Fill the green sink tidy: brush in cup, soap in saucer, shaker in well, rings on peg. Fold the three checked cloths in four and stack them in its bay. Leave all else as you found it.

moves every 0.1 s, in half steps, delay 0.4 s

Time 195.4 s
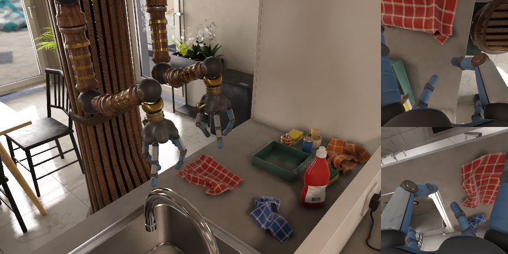C528 R478672489516598486596481480050t500465679i646500657m500535679r357500660e395640565 L526672547506600494400506495050t500535679i646500657m500465679r354500658e466635633

R527514522509530505500
R527512522510530506500
R525512521510530506500
R526512519509530505500
R526512519509530505500
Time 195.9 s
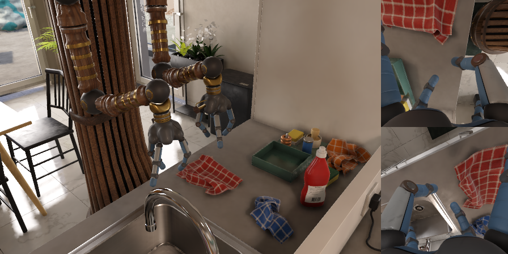C528 R483674492511599488592486463050t500465679i646500657m500535679r357500660e398639563 L527672547506600494400506495050t500535679i646500657m500465679r354500658e466635633

R526512519509528505500
R528512520510528506500
R521508516508522502500
hold
R498498503500500500500
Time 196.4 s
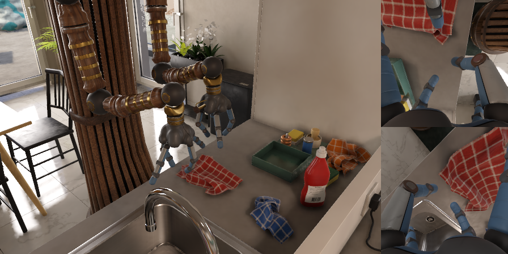C528 R490678497503600496577495437050t500465679i646500657m500535679r357500660e406638559 L526672547506600494400506495050t500535679i646500657m500465679r354500658e466635633

hold
hold
R501506503
R501516503
R499522502
